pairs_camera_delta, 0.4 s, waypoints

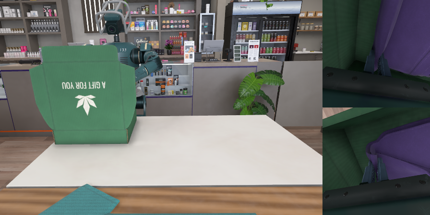R -422 118 1078, 2 99 13, 2 -13 99, 8. L -227 114 1074, 2 99 13, 3 -13 99, 9. Base. Camera 472, -2 -95 -30

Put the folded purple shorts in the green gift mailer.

R: position x=+0 y=+10 z=-1 rotation rx=-1.6 ry=+0.0 rz=+0.2 grip=-4 | L: position x=+1 y=+10 z=+0 rotation rx=-1.8 ry=+0.1 rz=-0.2 grip=-4 | base forward=+0 left=+0 turn_left=+0.0
